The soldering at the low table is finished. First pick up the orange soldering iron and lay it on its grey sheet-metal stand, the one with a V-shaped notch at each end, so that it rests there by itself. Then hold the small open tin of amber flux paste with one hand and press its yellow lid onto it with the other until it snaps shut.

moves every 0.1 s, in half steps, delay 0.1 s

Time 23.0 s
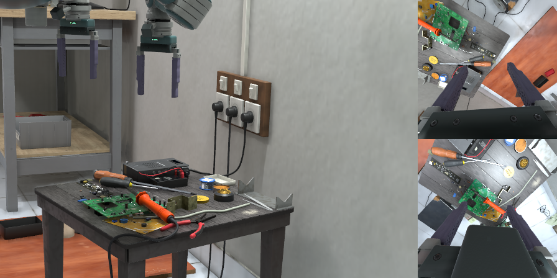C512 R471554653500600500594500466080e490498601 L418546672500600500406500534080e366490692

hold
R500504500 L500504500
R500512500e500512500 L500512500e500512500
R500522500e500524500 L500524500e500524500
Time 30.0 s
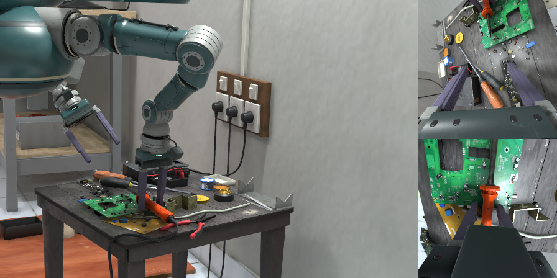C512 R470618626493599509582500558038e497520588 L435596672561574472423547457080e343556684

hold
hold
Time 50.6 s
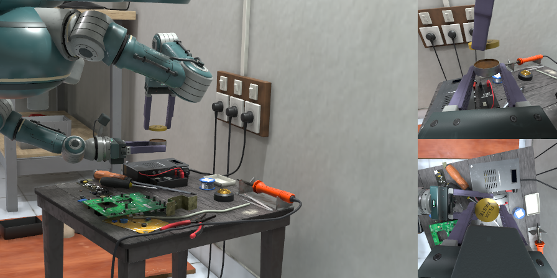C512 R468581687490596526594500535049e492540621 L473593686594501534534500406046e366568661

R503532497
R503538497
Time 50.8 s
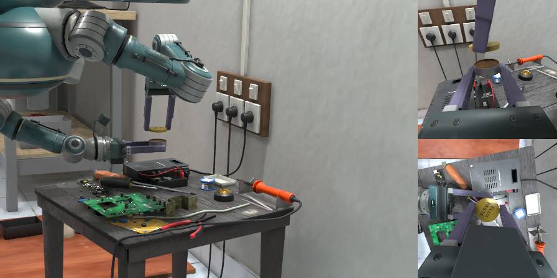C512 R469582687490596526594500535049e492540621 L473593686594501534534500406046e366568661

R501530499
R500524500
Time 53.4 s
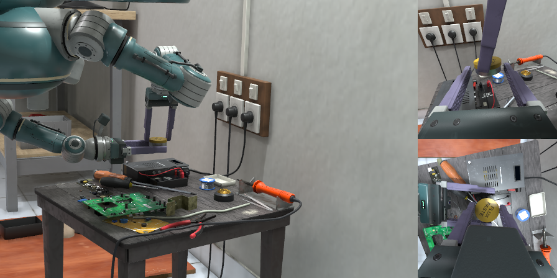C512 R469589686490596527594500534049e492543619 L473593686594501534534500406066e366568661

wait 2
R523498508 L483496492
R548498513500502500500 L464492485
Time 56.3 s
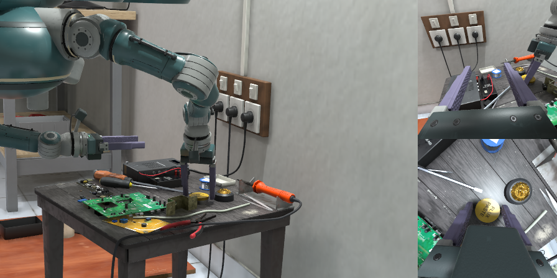C512 R499620658505596527598500483058e495535593 L458589681594501534534500406066e349573656

R500496500
R500478494
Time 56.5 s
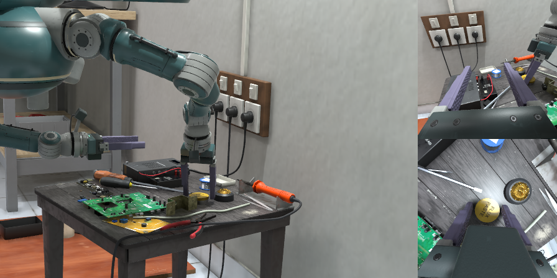C512 R499619658505596527598500483058e496534593 L458589681594501534534500406066e349573656

R498456487
R497430483
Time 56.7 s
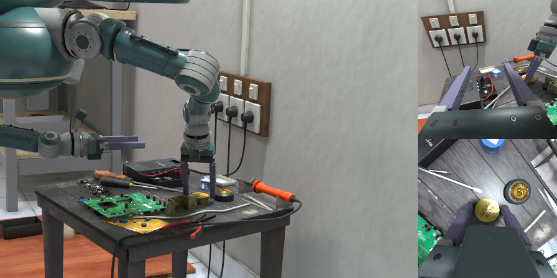C512 R499618658505596527598500482058e496532593 L458589681594501534534500406066e349573656

R495412479
R495406479
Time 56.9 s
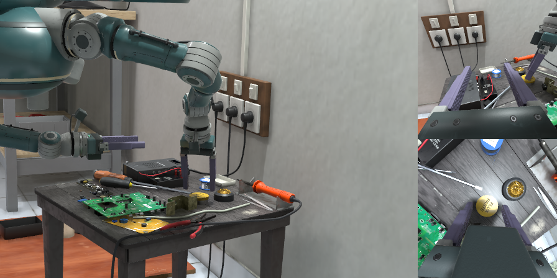C512 R499612656505596527598499482058e497526592 L458589681594501534534500406066e349573656

R495412479
R497430483
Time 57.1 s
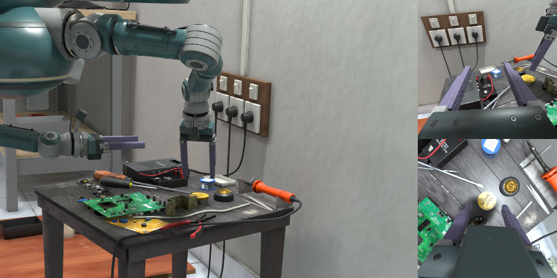C512 R498602654506596527598499482058e497517590 L458589681594501534534500406066e349573656

R498450490
R499474496
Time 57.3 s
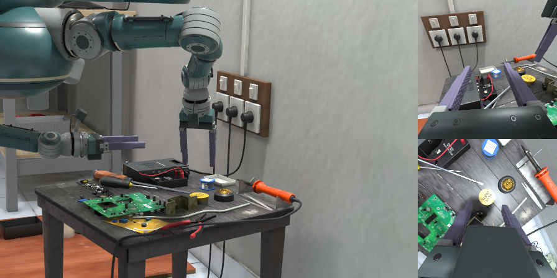C512 R498595652506596527598499482058e497509588 L458589681594501534534500406066e349573656

hold
hold
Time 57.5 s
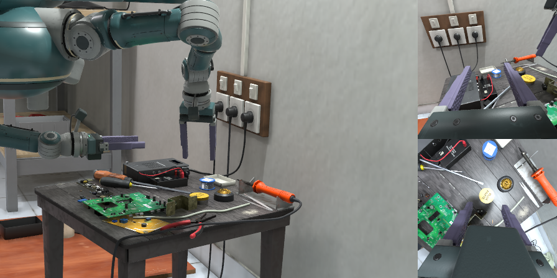C512 R498592651505596527598499482058e496506587 L458589681594501534534500406066e349573656

hold
hold
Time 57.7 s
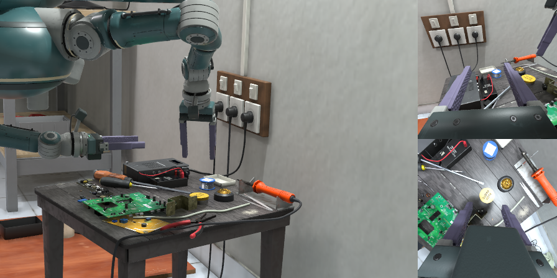C512 R498592651505596527598500483058e496506587 L458589681594501534534500406066e349573656

hold
hold
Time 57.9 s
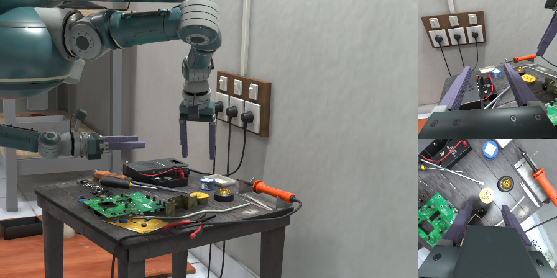C512 R498592651505596527598500483058e496506587 L458589681594501534534500406066e349573656

hold
hold
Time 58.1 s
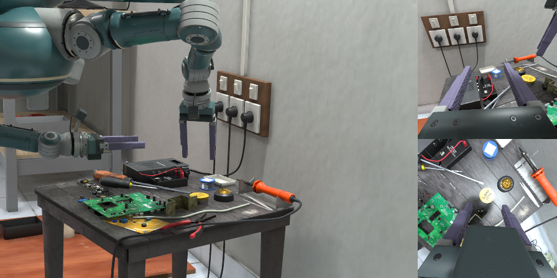C512 R498592651505596527598500483058e496506587 L458589681594501534534500406066e349573656

hold
hold
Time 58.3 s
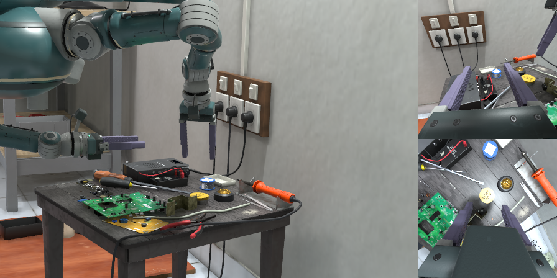C512 R498592651505596527598500483058e496506587 L458589681594501534534500406066e349573656

done
